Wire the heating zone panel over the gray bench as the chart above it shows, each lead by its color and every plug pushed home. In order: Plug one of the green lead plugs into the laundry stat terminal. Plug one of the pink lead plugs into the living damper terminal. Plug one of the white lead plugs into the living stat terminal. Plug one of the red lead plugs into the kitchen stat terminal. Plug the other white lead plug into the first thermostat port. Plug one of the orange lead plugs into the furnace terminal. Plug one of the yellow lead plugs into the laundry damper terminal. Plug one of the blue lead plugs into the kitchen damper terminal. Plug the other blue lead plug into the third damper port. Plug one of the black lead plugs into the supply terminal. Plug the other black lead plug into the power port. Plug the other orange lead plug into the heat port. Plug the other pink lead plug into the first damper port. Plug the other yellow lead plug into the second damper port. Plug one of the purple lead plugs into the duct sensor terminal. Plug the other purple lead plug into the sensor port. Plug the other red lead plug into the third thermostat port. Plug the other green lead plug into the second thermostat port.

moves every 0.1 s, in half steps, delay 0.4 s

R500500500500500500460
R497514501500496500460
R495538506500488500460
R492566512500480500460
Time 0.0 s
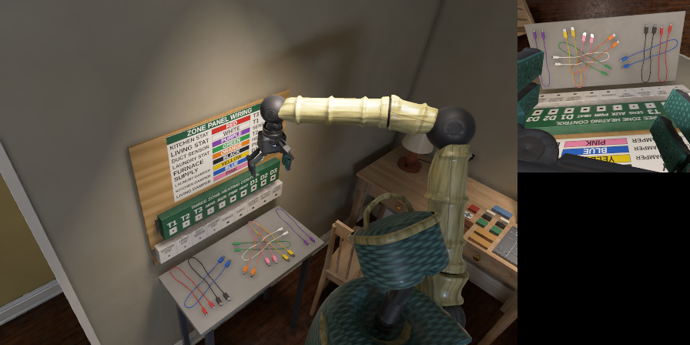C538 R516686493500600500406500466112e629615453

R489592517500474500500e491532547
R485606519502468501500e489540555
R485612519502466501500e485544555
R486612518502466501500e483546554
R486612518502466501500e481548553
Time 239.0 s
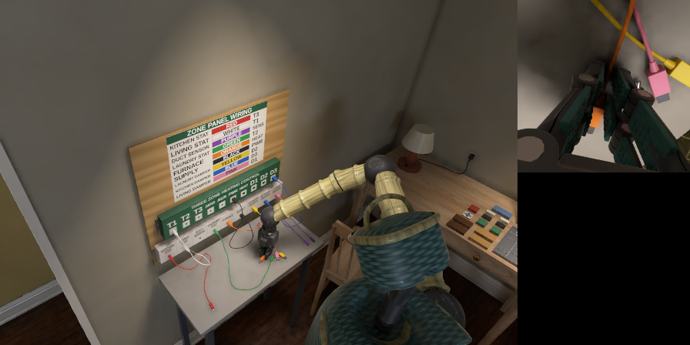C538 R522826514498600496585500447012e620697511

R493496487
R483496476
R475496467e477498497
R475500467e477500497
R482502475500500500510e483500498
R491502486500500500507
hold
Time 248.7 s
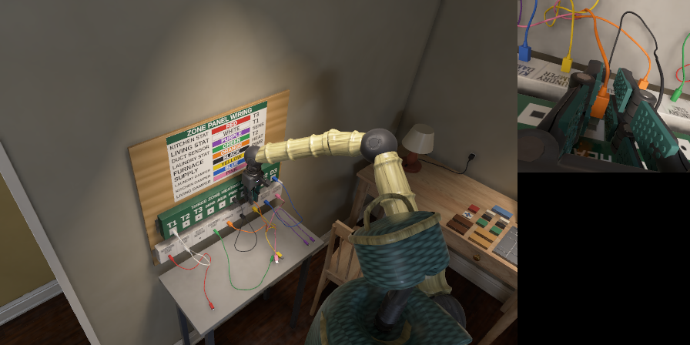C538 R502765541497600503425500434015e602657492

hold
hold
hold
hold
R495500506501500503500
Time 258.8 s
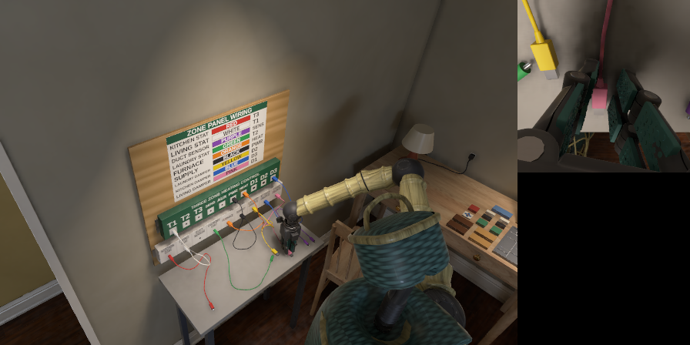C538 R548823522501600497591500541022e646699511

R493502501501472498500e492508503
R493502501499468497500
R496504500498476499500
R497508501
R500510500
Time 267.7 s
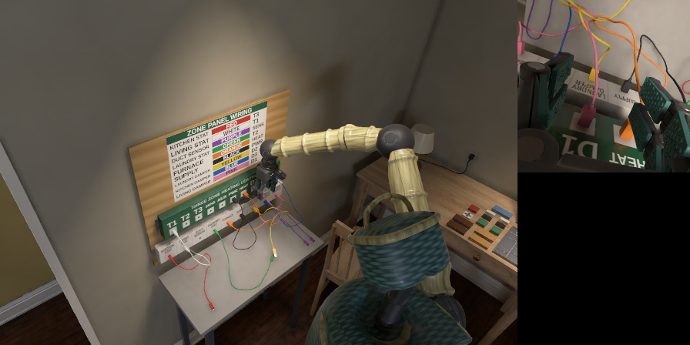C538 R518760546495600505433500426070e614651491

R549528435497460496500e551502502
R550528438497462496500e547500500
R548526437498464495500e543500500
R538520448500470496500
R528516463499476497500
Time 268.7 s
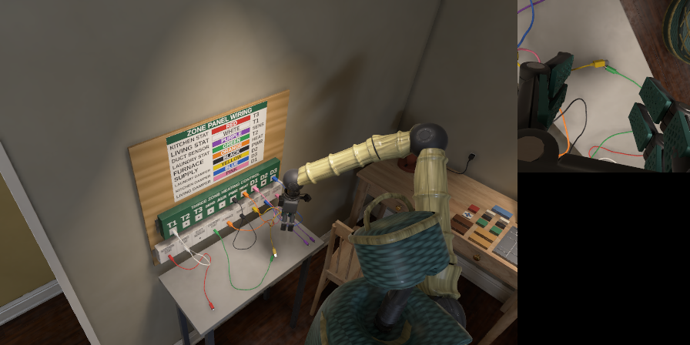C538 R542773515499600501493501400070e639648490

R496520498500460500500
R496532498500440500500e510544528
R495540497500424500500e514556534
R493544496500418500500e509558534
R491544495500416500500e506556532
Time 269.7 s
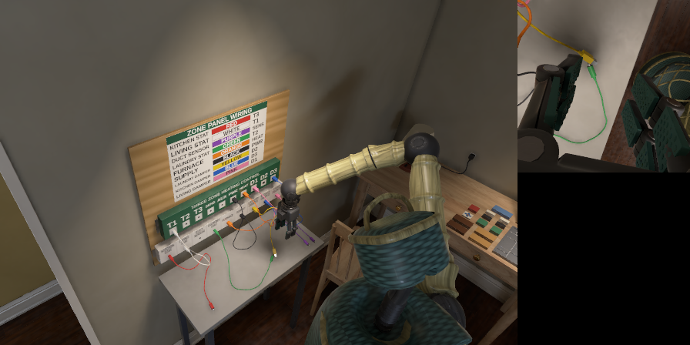C538 R540786514499600500569500427054e642663499

R478568525499434502500e475562526
R474572534499450502500e467564524
R473568538502462501500e465558520
R479556532502474501500e472546515
R484540523502482501500e479534510
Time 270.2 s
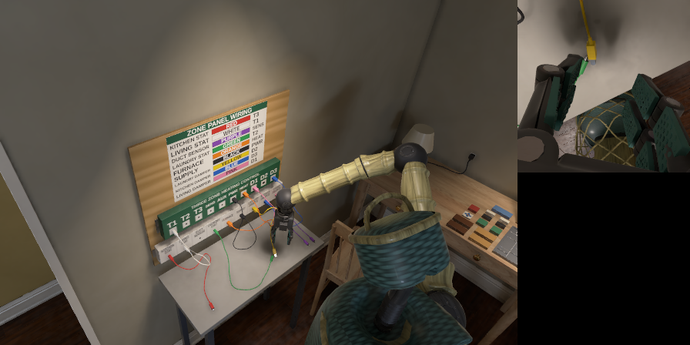C538 R537800515500600498600500496054e640678506

R492520512502490501500
hold
R500498500
hold
R498500499503500499465
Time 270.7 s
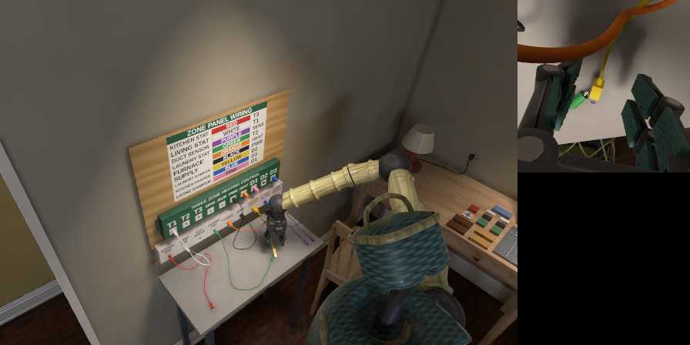C538 R531815523501600498597500525054e632693511

R495502497516498490500
R488502494530496482500
R481502488539496477500e391446475
R481502488543498477500e386456472
R489510494531500484500e414474478
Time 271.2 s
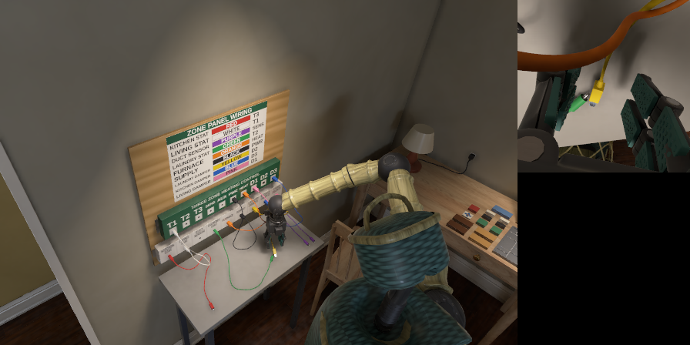C538 R531816523501600500597499526046e631693511

R496516498514500494500e454496489
R500512500505500498500
hold
hold
hold
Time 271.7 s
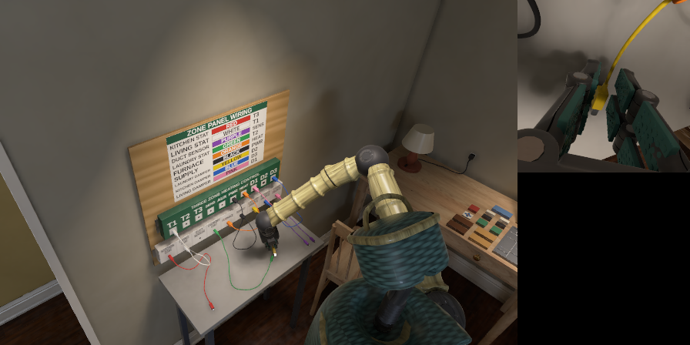C538 R528818521517594530594475524019e607682505

hold
hold
hold
R498504499
R498508499
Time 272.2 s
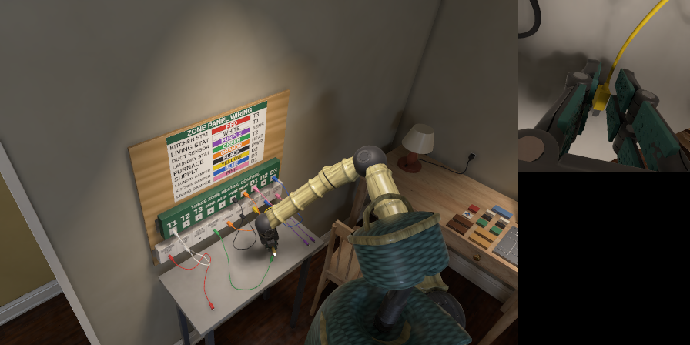C538 R528819521518593531594474524019e605682505

R500510500
R500508500
R500506500
R500506500
R500508500
R499508497
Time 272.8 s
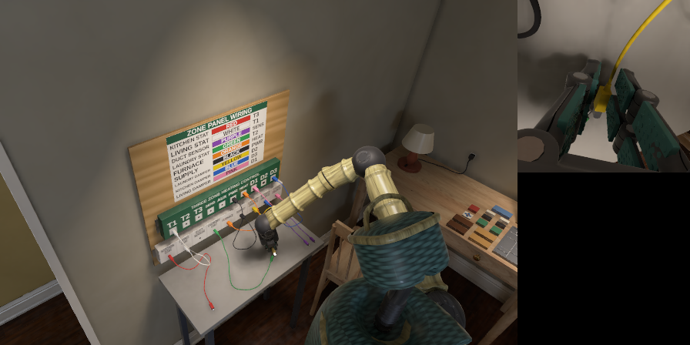C538 R528820521518593531594474524019e604683505

R499506497
R500500500
R500498500
hold
hold
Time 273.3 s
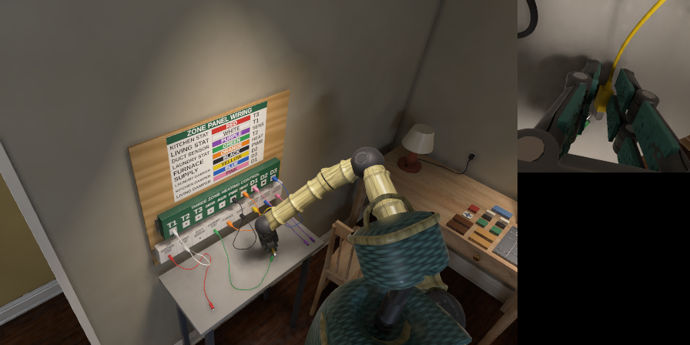C538 R528822521518593531594474524019e604684505

hold
hold
hold
R505500498
R512502499
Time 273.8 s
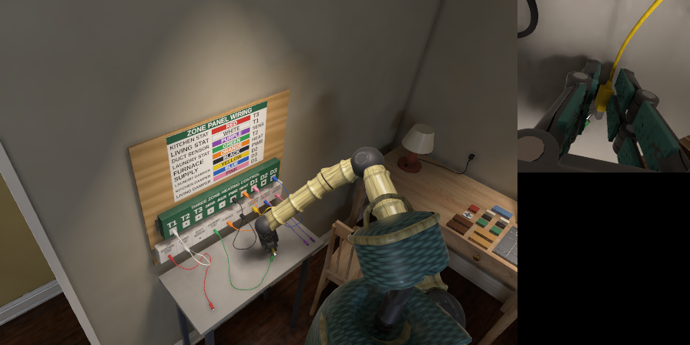C538 R528822521518593531594474524019e604684505

R512504502
R513506505499500502500
R519512507495500518500
R524516510491500536500e608518522
R523512507491500536500e609524520
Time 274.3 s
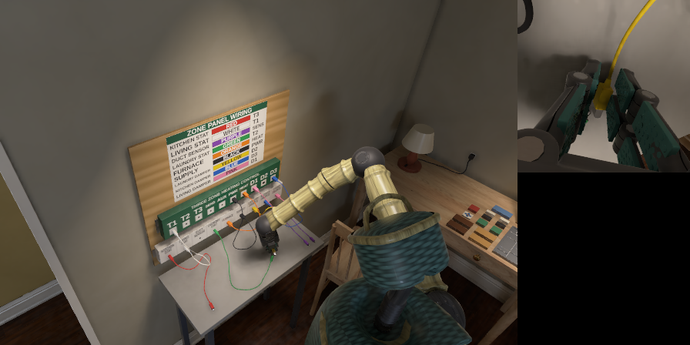C538 R529822521518593531594474524019e604684505

R514506503493500526500
R502502501498500512500
hold
hold
hold
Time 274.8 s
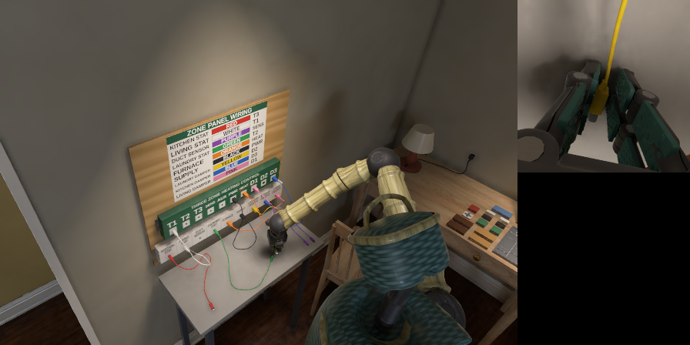C538 R534825523500596526597494524019e621687509

hold
R500502500500500500481
R500504500
hold
hold
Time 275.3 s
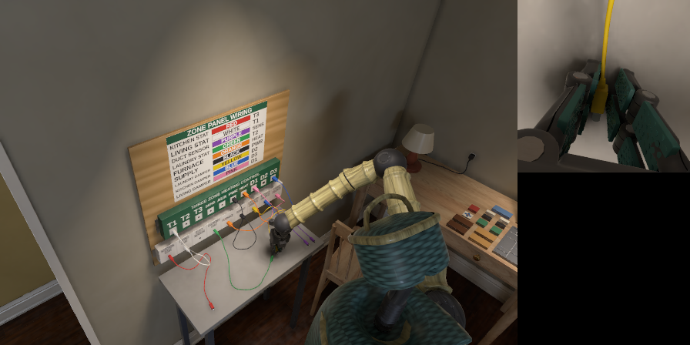C538 R534825523494597525597500524019e626688509

hold
hold
hold
hold
hold
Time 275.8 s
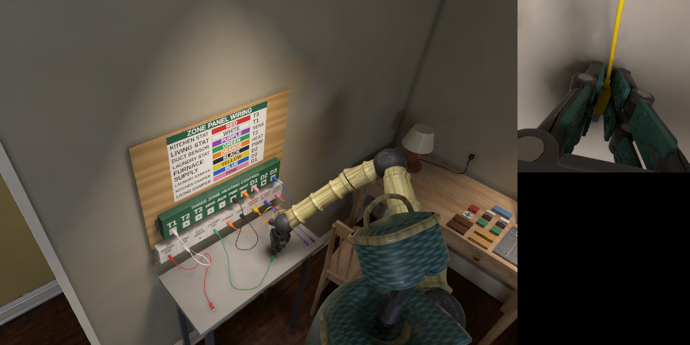C538 R534825523494597525597500524012e626688509

hold
hold
R493480492500502500500
R483460485498508499500
R467466472494528499500e471486494
R454488458489550499500e451508499
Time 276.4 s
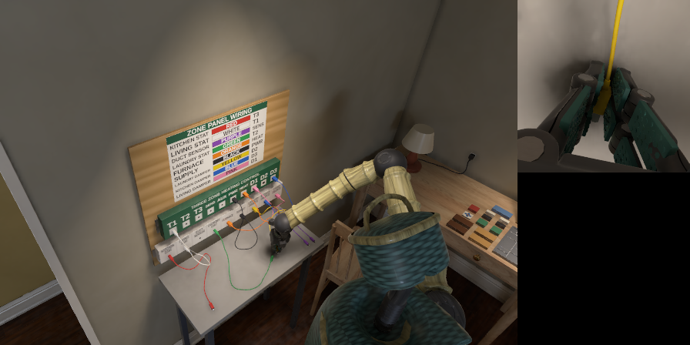C538 R534825523494597525597500524012e626688509

R449504455487556500500e443520502
R450510458486550502500e447526502
R457512462486540502500e462526503
R462516465485532503500e475530505
R463518467486526506500e479530505
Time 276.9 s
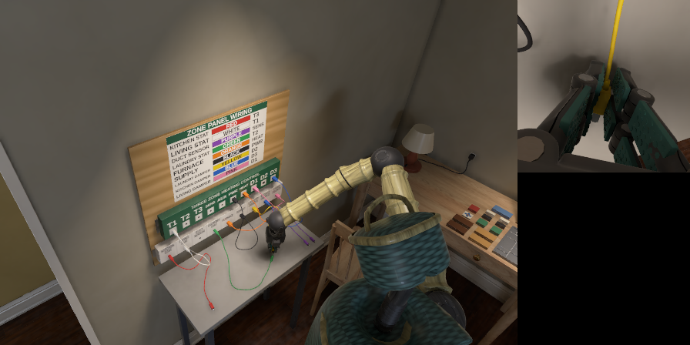C538 R528819517499598522600500504012e620685508

R466518471487524504500e484530505
R467516472488522505500e488528505
R472514476490518506500
R485510485494512503500
R496502495
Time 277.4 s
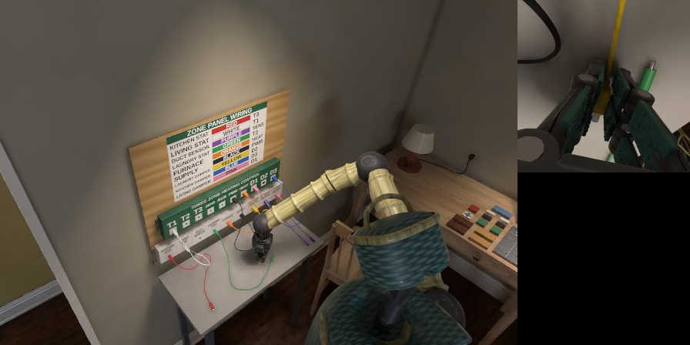C538 R516823507503600508594500467012e610692509

hold
hold
R492500485
R484500469
R482500461
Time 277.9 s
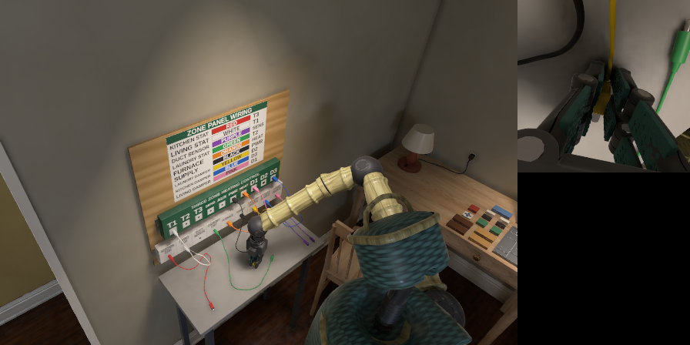C538 R510826502500600500589500454012e607697510

R482500461e479500496
R483500464
R485500472
R490500484
R497498494
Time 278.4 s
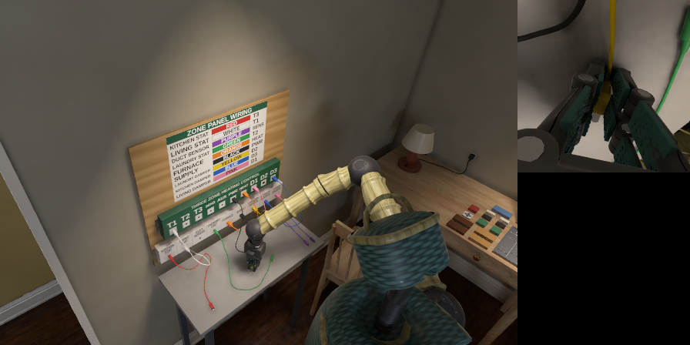C538 R508826497500600500589500454012e603696509

hold
hold
R512500520500498500500
R524502540
R533500553e544510511
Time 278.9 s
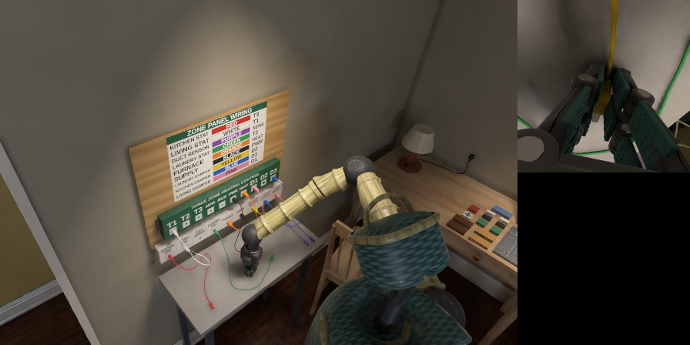C538 R505826491500600500589500454012e599696508

R536500557
R531500550
R523500539502500501512
R511500522
R505500507
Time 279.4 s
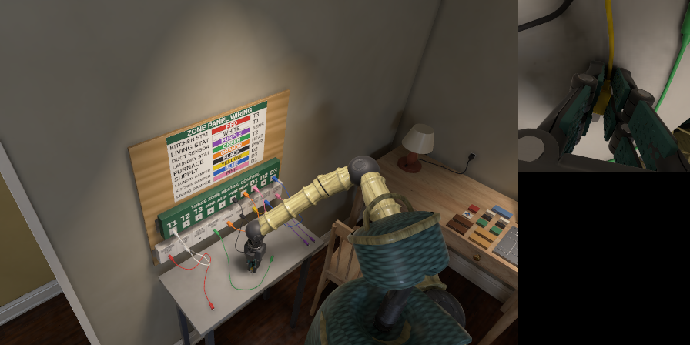C538 R510826498500600500589500455012e605697509

hold
hold
hold
hold
hold
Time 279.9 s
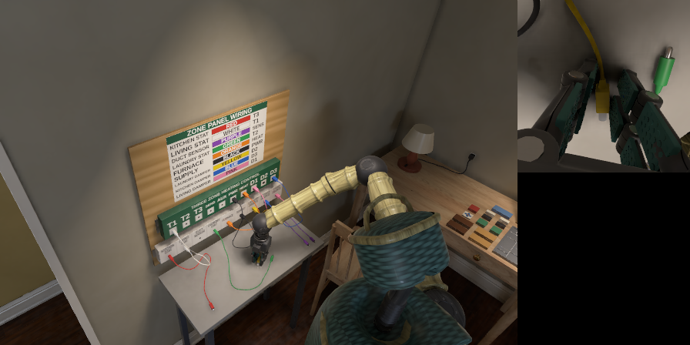C538 R515827507500600500589500455024e612697511

hold
hold
hold
R500496500500500500495
R501482503501494503500
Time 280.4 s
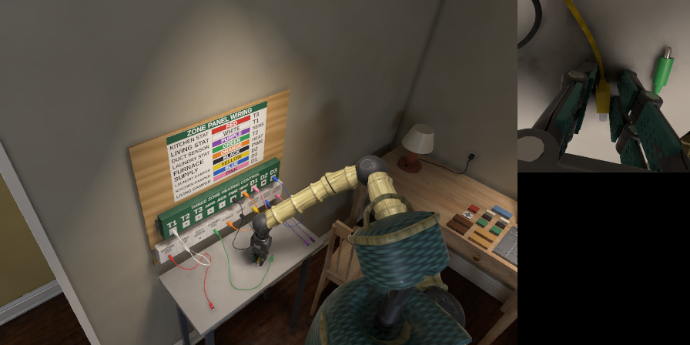C538 R515827507500600500589500455024e612697511

R504470505504486509500e533488501
R511474510507470522500
R515484515508456531500
R513490514508458529500
R511494510505468521500e563518505
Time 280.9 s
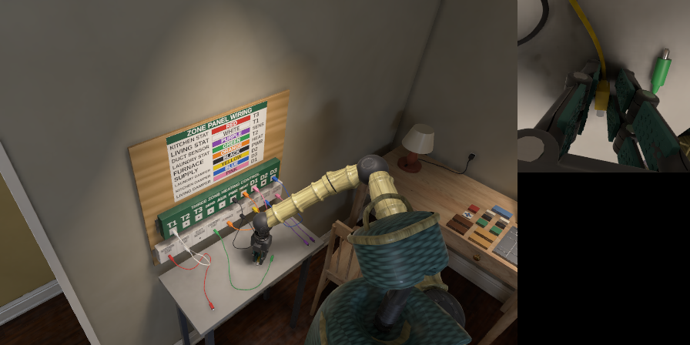C538 R515824507498600501591502458019e613696510

R504496505502484513500
hold
hold
hold
R498500504506490497510
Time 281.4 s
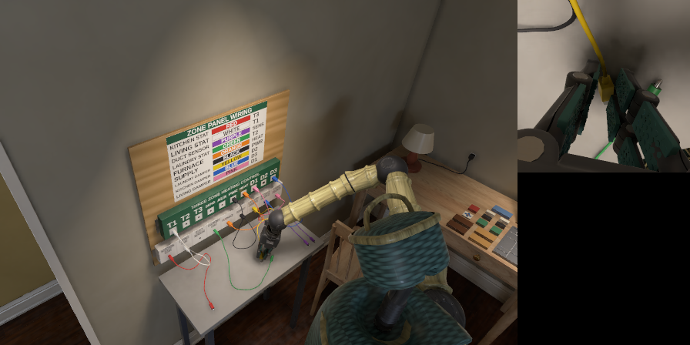C538 R518820510475597503596525489019e631697512

R499500506513480496500
R498498508518476496500
R498498508520476497500e484484496
R498498508520478497500e484486496
R499500506517480498500e484488496
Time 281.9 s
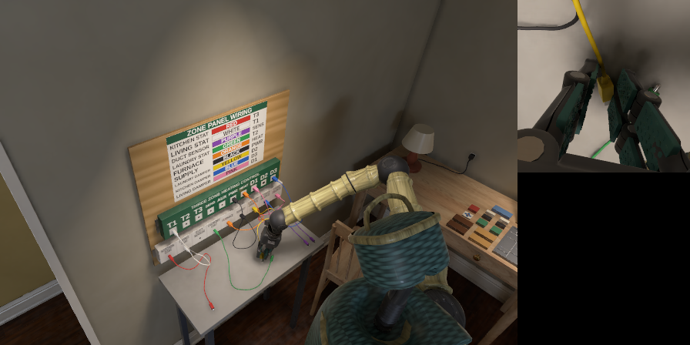C538 R518820511475597505597525496029e632697512

R498504504510488498500
R496510503
R498512504
R499508502
hold
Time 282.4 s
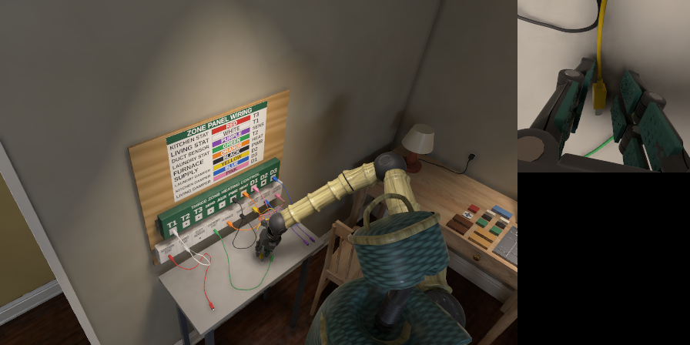C538 R517820513476596516596521519029e628693511

R499500497
R499500497500500500471
R500500500
hold
hold
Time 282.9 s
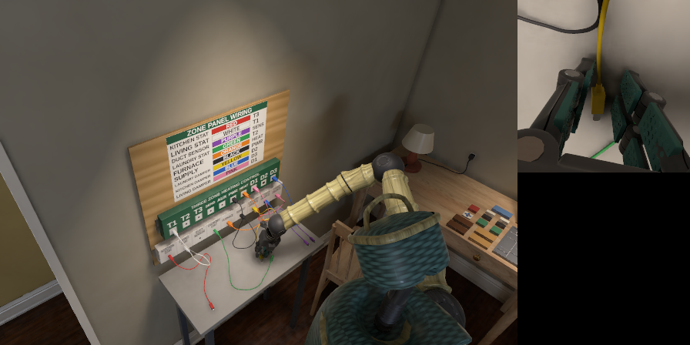C538 R517822513476596516596521520029e626693511

hold
hold
hold
hold
hold
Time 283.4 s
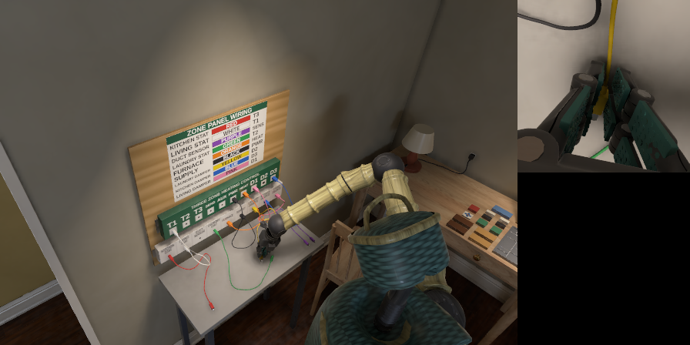C538 R517822513476596516596521520012e626693511

R515484492500496496500
R532470487500490491500e520470492
R549466485499484488500e534468491
R562474485496482487500e545472492
R574488489494478486500e553482494
R580496490491476486500e557490494
R584502490489474486500e562496494
R581502488489476486500e557498494
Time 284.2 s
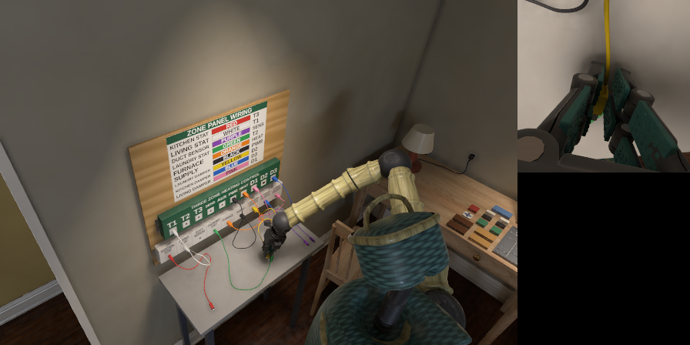C538 R525817511481597514595515528012e631688510

R568502486493480487500e544496494
R556502484497486489500e532494494
R544502485497488492500
R540502485497490494500
R538504484497492494500
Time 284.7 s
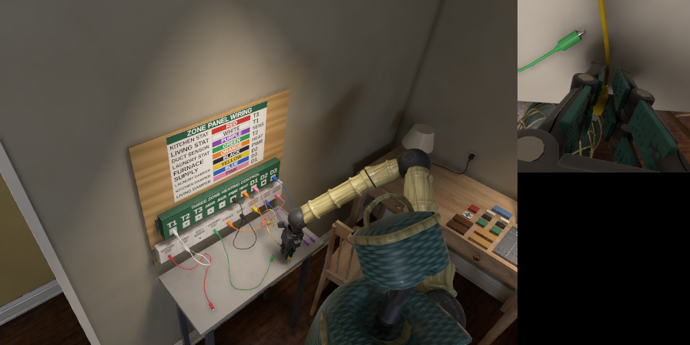C538 R547816508491599503588507547012e646685508

R537504481498494495500
R536504478500494496500
R533502479500494496500e521498495
R531504480498494495500e520500497
R527504483e516496495
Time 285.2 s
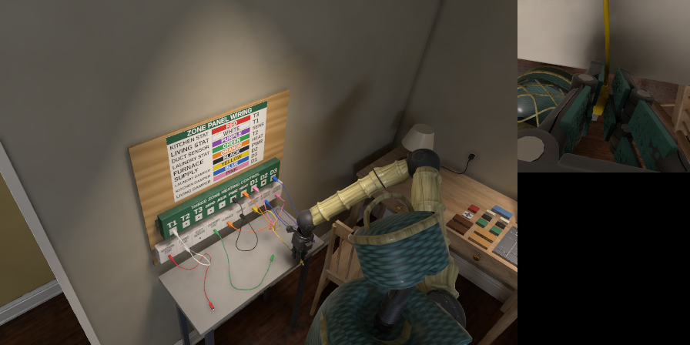C538 R559817503497600500583503556012e654684506

R517502489499496497500e511498497
hold
hold
hold
hold
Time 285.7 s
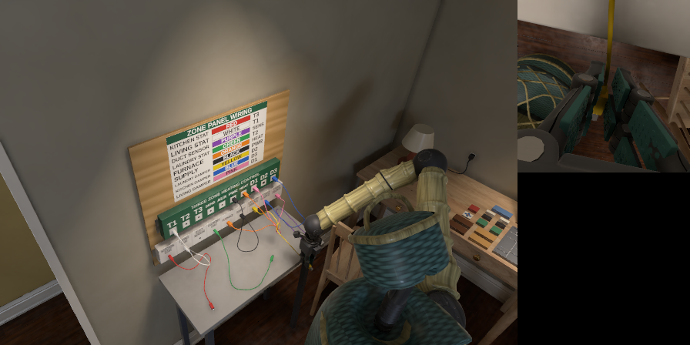C538 R567818498500600500580500560012e659683504

hold
hold
R502500496
R505500491
R507498490
R507498490
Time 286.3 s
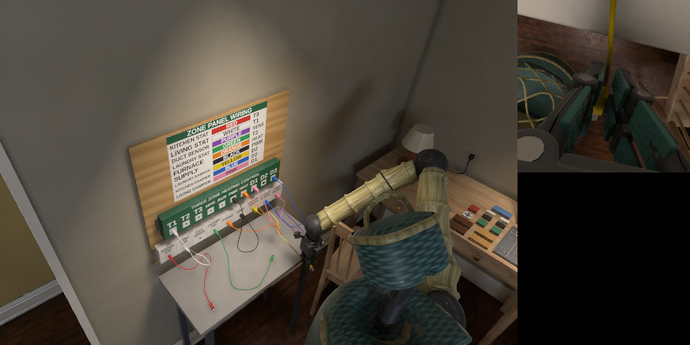C538 R567818498500600500580500561012e660683504

R506500492
R506500492
R507500490
R507500490
R507500490
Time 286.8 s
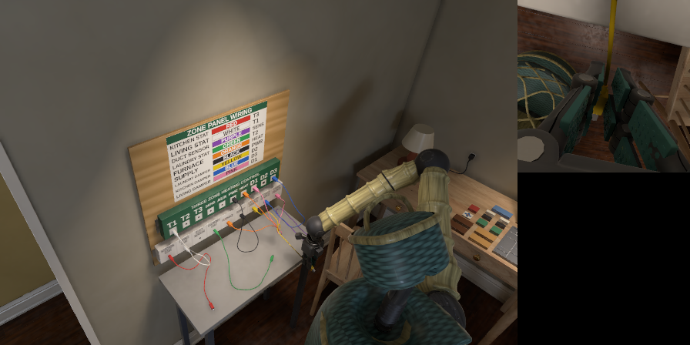C538 R569817496500600500580500560012e661682504

R506500492
R506500492
R507500490
R507500490
R506500492
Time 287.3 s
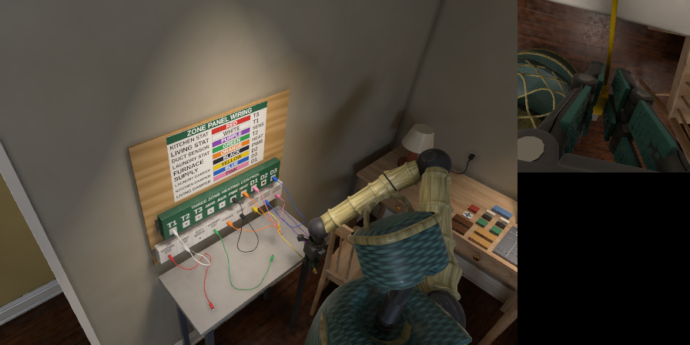C538 R571817494500600500580500560012e662682503

R506500492e510504498
R507500490e510504498
R506500492e507502499
R504498493
hold
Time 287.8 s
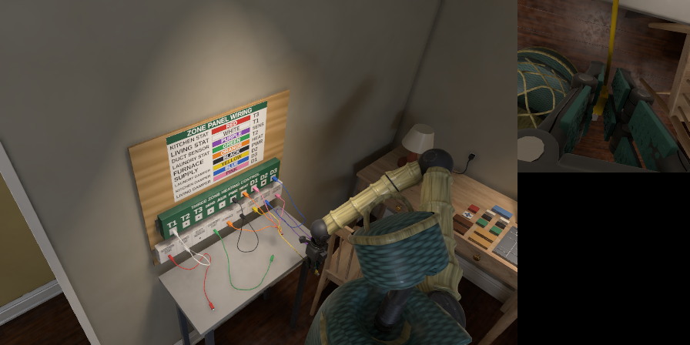C538 R573818492500600500580500561012e663681503

R501500498
hold
hold
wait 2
R485502519498498499500
R472504542496494498500
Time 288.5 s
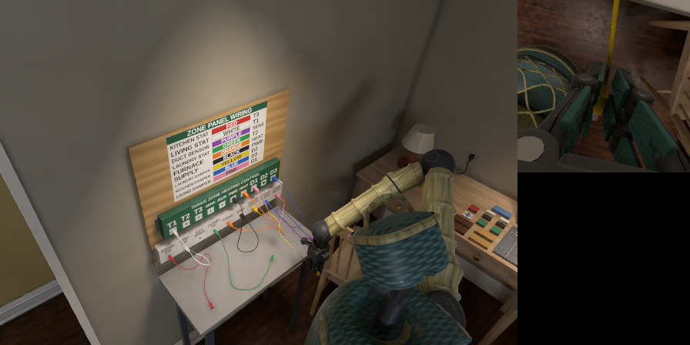C538 R574818490500600500580500560012e665682503

R459506557496490495500e463514515
R452506565496490495500e459520517
R452506570496490495500e455522517
R453506568496490495500e456522515
R460508556496492498500e460520513
R468510544498494499500e469518511
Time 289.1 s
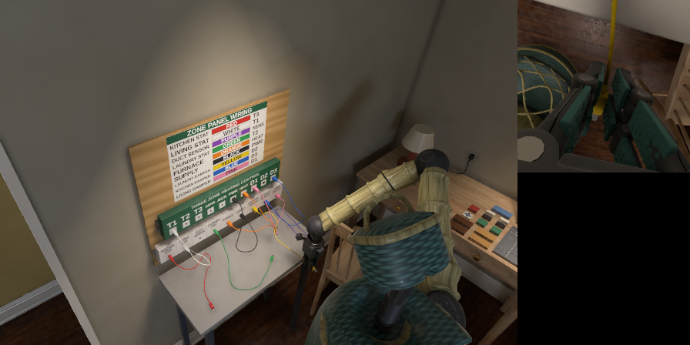C538 R569818498502600498577500564012e660683505

R474512532e475518509
R478514525e478516507
R482512522e481514506
R484512519500498500531e484514505
R490508511e489508503
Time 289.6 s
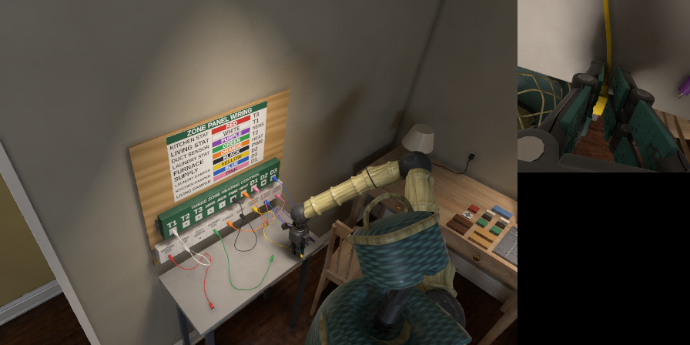C538 R557821515506600493572500570012e648689509

Re497502501
R500498500
hold
hold
hold
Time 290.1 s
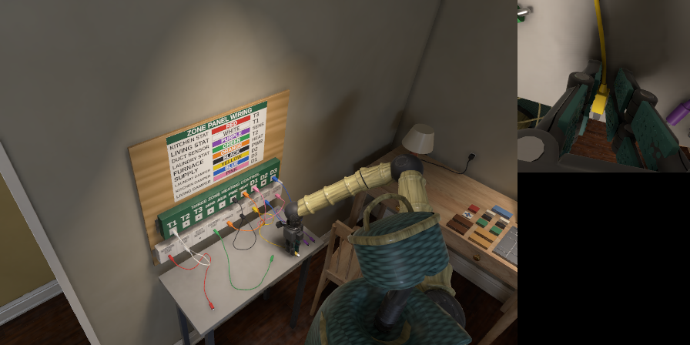C538 R553824520506600493571500571026e643693510

hold
hold
hold
R498500499502498501495
R497500496502490501500
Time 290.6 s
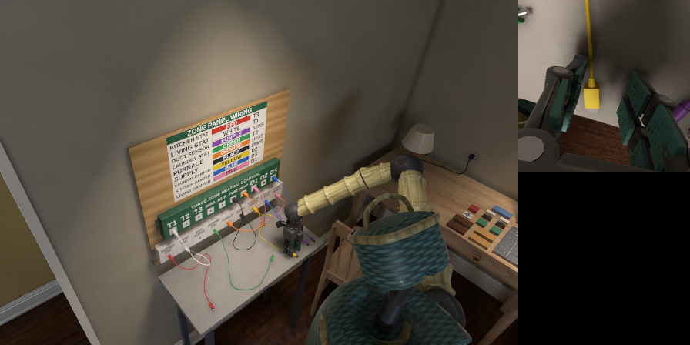C538 R553824520506600493571500571043e643693510

R494500495504480502500
R492500494504476502500
R490502493503474504500e497504501
R490502493503474504500e502506501
R495502493501478503492e502506501
R497504496502488501500e499504502
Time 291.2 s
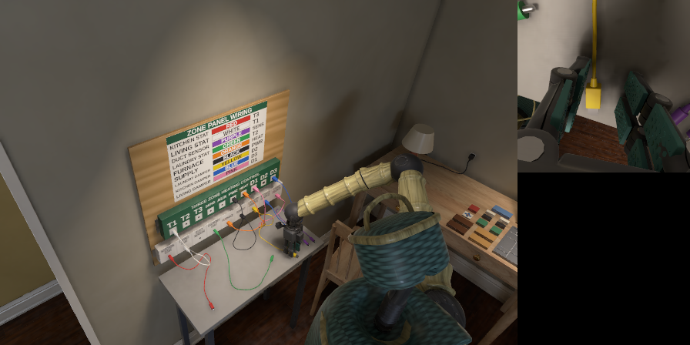C538 R552824520506600495565500576038e643693510

R498508499
R498512499
R500512500
R501510498
R500500500
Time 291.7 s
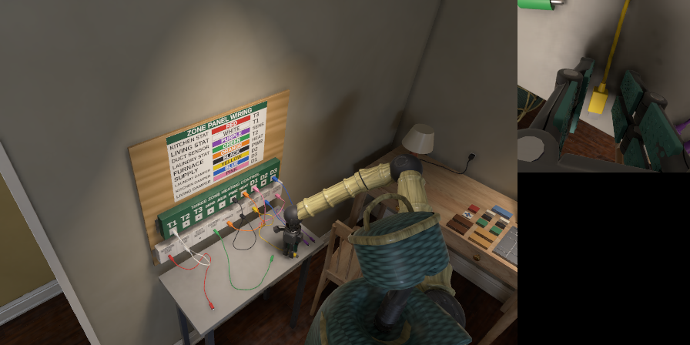C538 R550825518504600498549499587030e643693510

hold
hold
hold
hold
hold
